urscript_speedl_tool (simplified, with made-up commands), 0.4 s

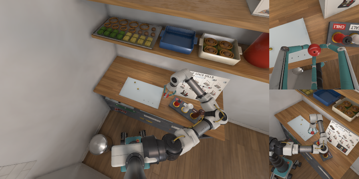R 307 866 417, 0 100 1, 39 1 -92, 45, tips 0 -28 199, 25 15 200, -26 15 199. Base. Camera 1010, 0 87 48, 100 1 0

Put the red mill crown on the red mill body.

speedl(in_tool([0.129, 0.142, -0.099, -0.01, 0.01, -0.11]), a=5)
rq_move(211)
set_thumb([0.000, 0.000, 0.000])
set_index([0.001, -0.003, -0.001])
set_middle([0.001, 0.004, -0.001])
set_base([0.000, 0.000, 0.000])
